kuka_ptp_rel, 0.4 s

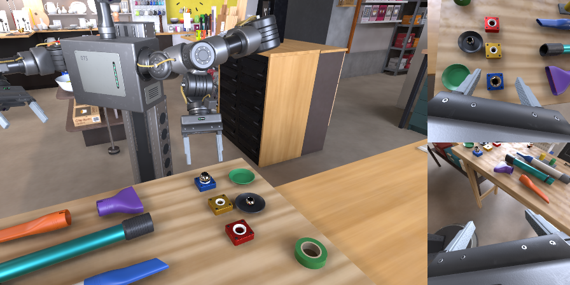R joints 86 29 -63 121 -65 0 -98, 469 4 157, 13 74 -66, 96 7 26, 110. L joints 11 109 -10 139 -69 -21 -13, 387 548 91, 50 29 -82, 51 -86 0, 75. Torso joints 624. Camera 933 780 458, -83 -31 -47, -35 94 0

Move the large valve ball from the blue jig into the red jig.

R: PTP_REL {A1 0.02, A2 -0.07, A3 -0.03, A4 -0.08, A5 -0.01, A6 0.00, A7 -0.02}
L: PTP_REL {A1 -0.46, A2 -1.19, A3 -0.89, A4 0.11, A5 0.07, A6 -1.77, A7 -0.19}
L: GRIP(46.0)
